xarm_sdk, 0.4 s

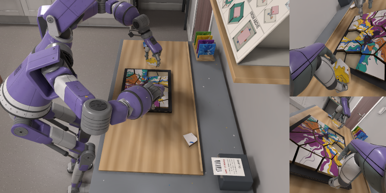R 483 -182 60, 10 13 -99, 45 88 16, 39, tips 15 10 124, 14 83 126, 6 45 65, -10 42 58. L 538 118 71, -2 2 -100, -62 78 3, 43, tips 15 -7 125, 15 -87 125, 7 -44 66, -10 -41 58. Base. Camera 247 -1088 986, 14 71 -69, 98 -20 0
right.set_servo_cartesian([483.3, -182.3, 60.2, 171.0, 1.7, 152.8])
right.set_gripper_position(346)
right.move_thumb(14.8, 9.8, 124.2)
right.move_index(14.4, 83.3, 125.6)
right.move_middle(6.4, 44.5, 65.0)
right.move_ring(-9.8, 42.1, 57.7)
left.set_servo_cartesian([537.6, 117.6, 71.1, 178.3, 0.0, -141.6])
left.set_gripper_position(384)
left.move_thumb(15.4, -7.0, 124.7)
left.move_index(14.9, -87.2, 125.5)
left.move_middle(6.5, -43.6, 65.5)
left.move_ring(-9.8, -40.8, 57.6)
base.move(0.0, 0.0, 0.0)

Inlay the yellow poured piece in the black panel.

right.set_servo_cartesian([531.5, -283.5, 66.6, 174.8, 12.6, 171.8])
right.set_gripper_position(401)
right.move_thumb(14.7, 5.7, 124.3)
right.move_index(14.5, 87.9, 125.6)
right.move_middle(6.4, 43.7, 74.0)
right.move_ring(-9.8, 40.0, 65.3)
left.set_servo_cartesian([542.0, 24.1, 71.8, 176.1, -0.2, -127.9])
left.set_gripper_position(253)
left.move_thumb(15.4, -18.3, 124.6)
left.move_index(15.6, -75.8, 125.5)
left.move_middle(6.5, -44.6, 62.9)
left.move_ring(-9.8, -42.0, 56.2)
base.move(0.0, 0.2, 0.0)
